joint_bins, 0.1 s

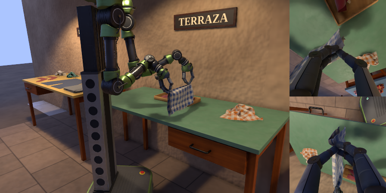R joints -55 -10 124 -55 -92 -112, 382 -14 1010, 31 -5 -95, -86 41 -30, 0, tips 0 -7 146, 12 5 147, -12 4 147. L joints 1 1 118 -7 -74 -163, 535 232 1011, 11 -9 -99, 95 30 8, 0, tips 0 5 146, 12 -5 147, -12 -5 147. Torso joints 730. Base. Camera 410 -1423 1355, -13 96 -26, 99 12 -4

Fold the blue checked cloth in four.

132 128 127 131 131 126 1 128 128 128 128 128 128 128 128 128 127 130 124 128 130 128 0 128 128 128 128 128 128 128 128 128 128 128 128 128
